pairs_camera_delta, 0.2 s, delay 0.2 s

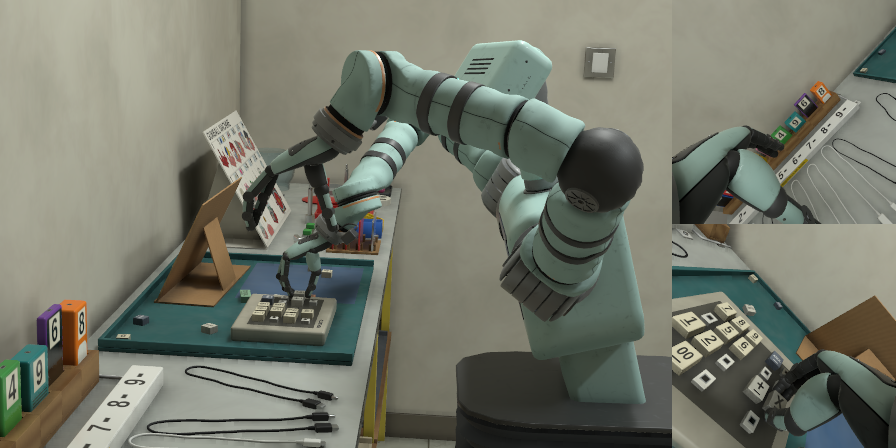R -66 123 2033, -4 98 22, -99 -7 14, 17, tips 12 25 104, 18 53 105, 3 55 105. L -54 -2 1386, -3 98 22, 100 5 -8, 81, tips 13 10 103, 18 -89 104, 3 -90 105. Base. Camera 616, 3 -98 -22

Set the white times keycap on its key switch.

R: position x=+1 y=+0 z=+0 rotation rx=+0.0 ry=-0.2 rz=+0.8 grip=+6 thumb thumb_x=+0 thumb_y=-3 thumb_z=+0 index index_x=+0 index_y=+4 index_z=+0 middle middle_x=+0 middle_y=+4 middle_z=+0 | L: position x=+0 y=+0 z=+0 | base forward=+0 left=+0 turn_left=+0.0
